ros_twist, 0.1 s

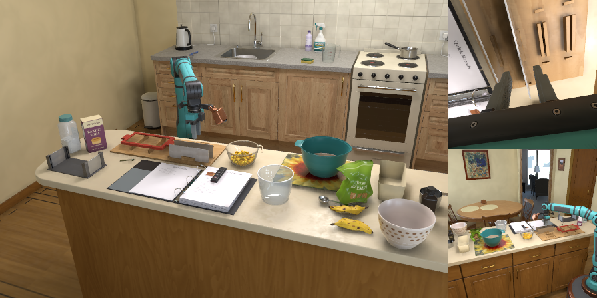R 536 410 1034, 0 0 -100, -99 -13 0, 34. Base. Camera 2072 1459 1851, -78 -45 -44, -49 87 -4

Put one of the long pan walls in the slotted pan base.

twist: {linear: {x: 0.006, y: 0.001, z: -0.116}, angular: {x: 0.00, y: 0.00, z: 0.00}}
gripper: {position: 0.034}
cmd_vel: {linear: {x: 0.000, y: 0.000}, angular: {z: 0.00}}
